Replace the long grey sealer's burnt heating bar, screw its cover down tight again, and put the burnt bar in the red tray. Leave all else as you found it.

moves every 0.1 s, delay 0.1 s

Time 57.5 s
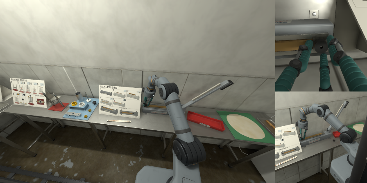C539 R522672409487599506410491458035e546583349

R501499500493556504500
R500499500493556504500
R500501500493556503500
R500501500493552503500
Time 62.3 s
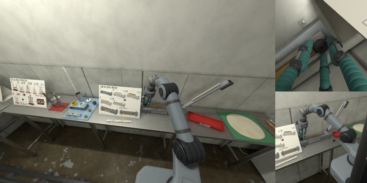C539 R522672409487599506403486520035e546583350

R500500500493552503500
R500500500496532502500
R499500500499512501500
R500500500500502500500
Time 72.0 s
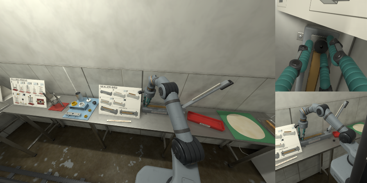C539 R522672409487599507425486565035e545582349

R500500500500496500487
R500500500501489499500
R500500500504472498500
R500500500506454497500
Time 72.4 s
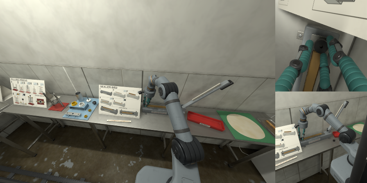C539 R522672409487599506418486555030e545582349

R501500500507446497500
R501500500507444496500
R501500500508444496493
R501500500508444496500
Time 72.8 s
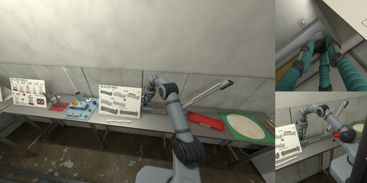C539 R522672409487599506403489478028e546583349

R501500500508443496500
R501500500507444496500
R501500500507444496500
R500501501506444495500
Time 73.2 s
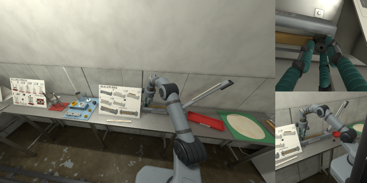C539 R522672409487599506451499413028e546584349

R500501501504444493500
R500501501502444491500
R500501501501444491500
R500501501500443492500
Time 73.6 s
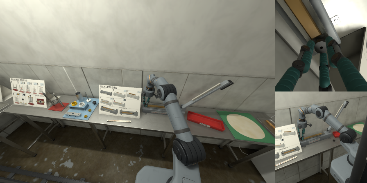C539 R521672409492600503522505403028e543586351

R501502501500443494500
R501501501500447496500
R501500501500467498500
R501498501
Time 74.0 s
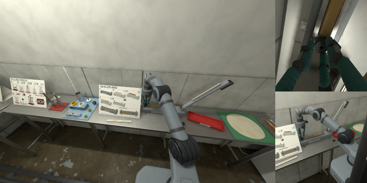C539 R521671409500600499590500457028e538590354

hold
R501498501501500500500
hold
hold
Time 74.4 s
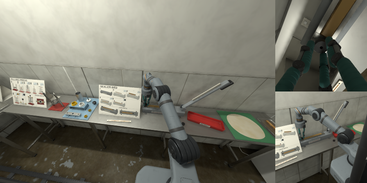C539 R521671409500600499592500460028e538590353

R501491499500502500500
R502484496501506499500
R505484483500517499500e510480484
R506489469500529500500
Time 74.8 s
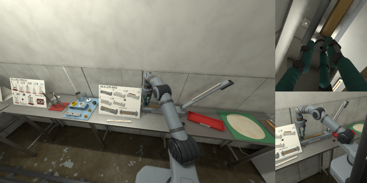C539 R522667408500600500589500454028e540585350

R509494459500539501500
R510500454499545501500
R509511457498542500500
R507523465498534500500
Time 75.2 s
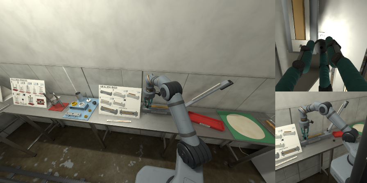C539 R526666393500600501555501417028e546574340

R504536478499521500500
R503543490499510500500
R501541497
R500533500
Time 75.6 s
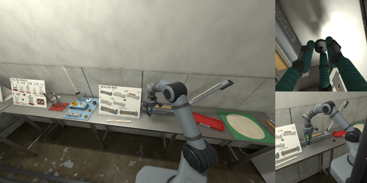C539 R528682382501600499523499403028e548577338

R500522499
R500513499
R500505500
hold
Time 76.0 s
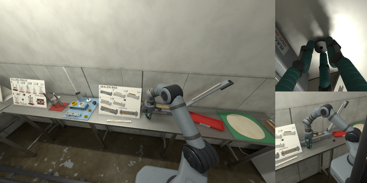C539 R528690382500600500523500403028e547580340

R500503500500500500500
hold
hold
R500500501
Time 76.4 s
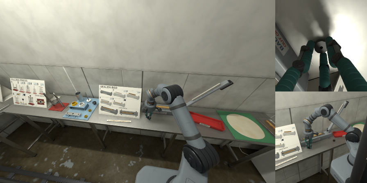C539 R528690383500600500523500403028e547580340

hold
hold
hold
R500501500500500500540
R500501500500500500540
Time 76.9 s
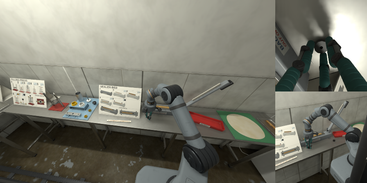C539 R528690382500600500523500403028e547580340

R500502500500500500540
R500501500500500500540
R500500500500500500540
R500500500
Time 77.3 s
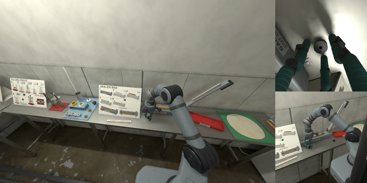C539 R528691382500600500523500403054e547581340

hold
hold
hold
hold
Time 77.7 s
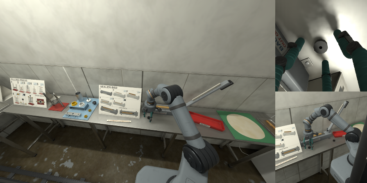C539 R528691382500600500523500403077e547581340

R500499500
R500490500
R501478500500501500500
R503462502500505500500
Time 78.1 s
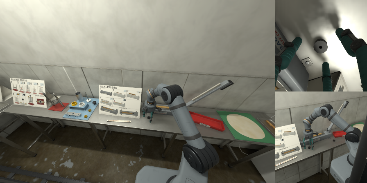C539 R528688382500600500523500403081e548578338

R507449505500510500500
R515448511500521500500
R523454517500533500500
R531469523499544500500
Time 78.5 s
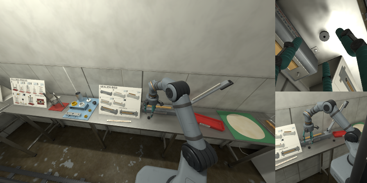C539 R533667386500600501500501400081e553569335

R535484526499551499500
R536496526499552499500
R534501524500549499500
R529502520501541500500
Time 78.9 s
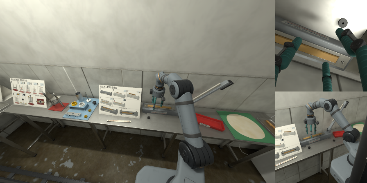C539 R547661396500600499433499425081e558573342

R523503516501532500500
R514505511501520499500
R506508505501509499500
R502506502
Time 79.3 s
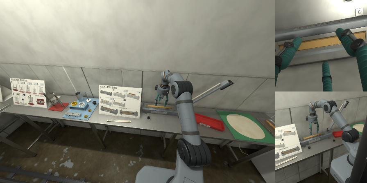C539 R555663403500600500409500459081e561577345

R501502500500500500500
hold
hold
R500509500
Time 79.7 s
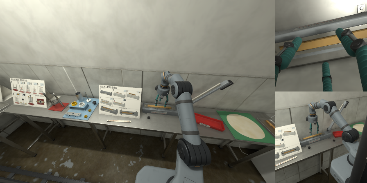C539 R556664403500600500409500460081e561577346

R500518500
R500524500
R500525501
R500519500
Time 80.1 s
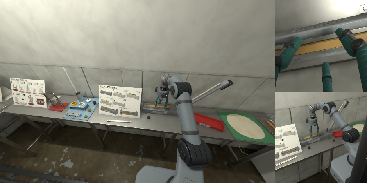C539 R556670403500600499409500459080e561580347

R500512500
hold
R500501500
hold
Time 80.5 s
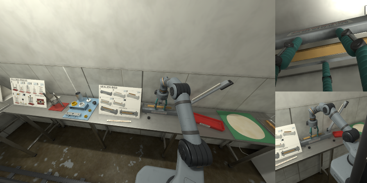C539 R556676403500600500409500459081e561582348

hold
R500500500500500500482
hold
hold
hold
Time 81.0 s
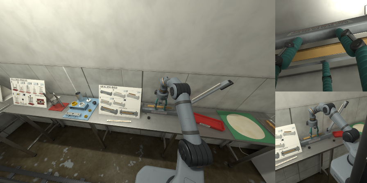C539 R556676403500600500409500459073e561582348

hold
hold
R500500500500500500492
hold
